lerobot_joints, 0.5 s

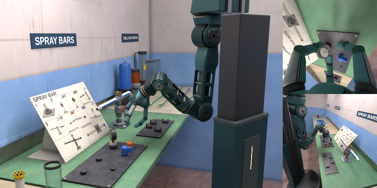R joints -75 -3 136 -45 -94 -117, 260 298 113, 22 33 -92, -97 4 -22, 44, tips 0 -30 153, 26 15 152, -26 15 153. Torso joints 743. Base. Camera -782 1040 504, 77 -60 -20, -62 -79 -1
{"j1.pos": -75.0, "j2.pos": -3.0, "j3.pos": 136.3, "j4.pos": -45.3, "j5.pos": -94.2, "j6.pos": -117.4, "grip.pos": 29, "thumb_x.pos": 0.0, "thumb_y.pos": -30.3, "thumb_z.pos": 152.7, "index_x.pos": 26.0, "index_y.pos": 15.0, "index_z.pos": 152.4, "middle_x.pos": -25.9, "middle_y.pos": 15.0, "middle_z.pos": 152.6, "t1.pos": 743.5, "forward.pos": 0.0, "left.pos": 0.0, "turn_left.pos": 0.0}

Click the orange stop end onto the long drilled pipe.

{"j1.pos": -84.0, "j2.pos": -3.2, "j3.pos": 134.0, "j4.pos": -46.9, "j5.pos": -98.9, "j6.pos": -113.8, "grip.pos": 30, "thumb_x.pos": 0.0, "thumb_y.pos": -30.5, "thumb_z.pos": 152.7, "index_x.pos": 26.4, "index_y.pos": 14.9, "index_z.pos": 152.5, "middle_x.pos": -26.2, "middle_y.pos": 15.2, "middle_z.pos": 152.7, "t1.pos": 743.5, "forward.pos": 0.0, "left.pos": 0.0, "turn_left.pos": 0.0}
